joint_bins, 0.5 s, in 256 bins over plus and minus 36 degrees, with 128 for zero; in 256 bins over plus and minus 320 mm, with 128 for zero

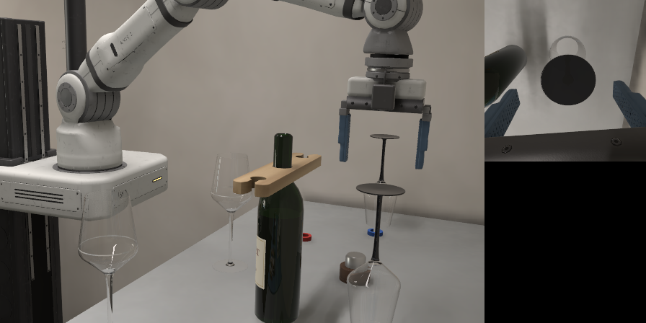R joints 16 49 56 0 76 -105, 727 -193 1086, -1 0 -100, 100 -1 -1, 104. Torso joints 566. Base. Camera 802 -1058 1241, -32 93 -19, 94 34 2

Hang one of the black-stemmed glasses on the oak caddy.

128 133 127 128 125 128 240 128 128 128 128
